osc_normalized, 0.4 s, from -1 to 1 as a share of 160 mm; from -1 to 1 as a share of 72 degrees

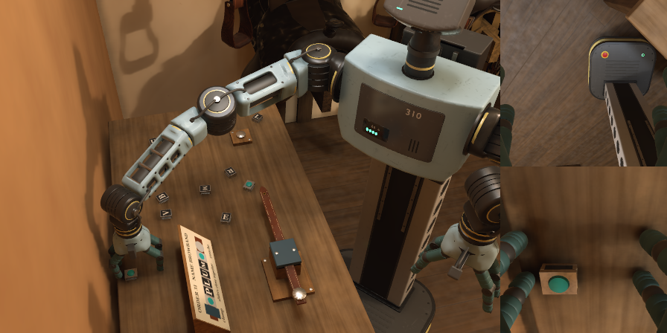R 613 -381 16, 0 0 -100, -75 66 0, 81, tips 19 -49 131, 19 49 131, -19 49 132, -19 -49 131. L 400 261 269, 0 0 -100, 0 -100 0, 112, tips 19 66 131, 19 -66 131, -19 -66 131, -19 66 131. Base. Camera 1036 299 1071, -56 -44 -70, -60 80 -1

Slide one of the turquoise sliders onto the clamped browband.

[0.000, 0.000, 0.000, 0.000, 0.000, 0.000, 0.22, 0.000, 0.100, 0.000, 0.000, -0.092, 0.001, 0.000, -0.087, 0.000, 0.000, 0.092, 0.001, 0.000, 0.000, 0.000, 0.000, 0.000, 0.000, -1.00, 0.000, 0.000, 0.000, 0.000, 0.000, 0.000, 0.000, 0.000, 0.000, 0.000, 0.000, 0.000, 0.000, 0.000, 0.000]
